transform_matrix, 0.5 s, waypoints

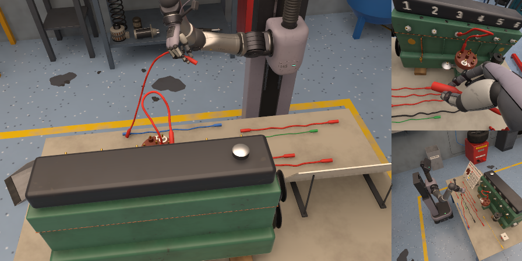R 377 -462 410, 14 50 -85, 83 -53 -17, 0, tips 20 33 104, 19 56 107, 5 28 63, -8 31 86. Base. Camera 1386 -508 1102, -69 4 -72, 10 99 -4
matrix: 0.540 0.830 0.143 0.377 0.683 -0.531 0.501 -0.462 0.491 -0.173 -0.854 0.410; gripper: 0.000; thumb: 0.020 0.033 0.104; index: 0.019 0.056 0.107; middle: 0.005 0.028 0.063; ring: -0.008 0.031 0.086
base: 0.000 0.000 0.000

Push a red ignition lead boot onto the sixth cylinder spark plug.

matrix: 0.675 0.696 0.245 0.395 0.694 -0.711 0.110 -0.446 0.250 0.096 -0.963 0.451; thumb: 0.020 0.039 0.102; index: 0.018 0.051 0.106; middle: 0.004 0.029 0.064; ring: -0.008 0.029 0.084
